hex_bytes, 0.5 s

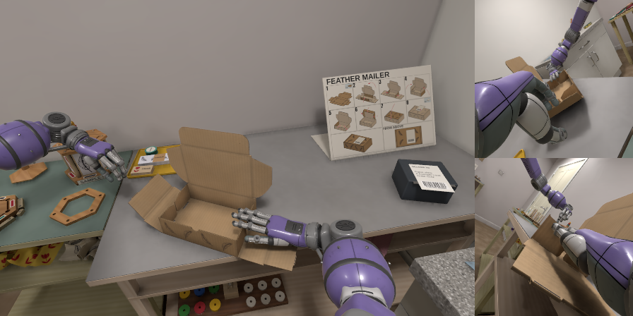R 20 576 414, -56 79 25, -74 -61 27, 29, tips 56 104 74, 27 143 98, 4 153 102, -18 144 98. L -398 440 570, 37 92 -14, -85 40 34, 42, tips 15 -18 125, 23 -75 125, 6 -75 125, -10 -41 66. Base. Camera 558, -4 57 82, 100 7 0

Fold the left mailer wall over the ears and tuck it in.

800800800800800800D8E8008008007FD80F8038008008007FC7E77FB811733B678D77FE806907800800800800800800800800800800800800800800800
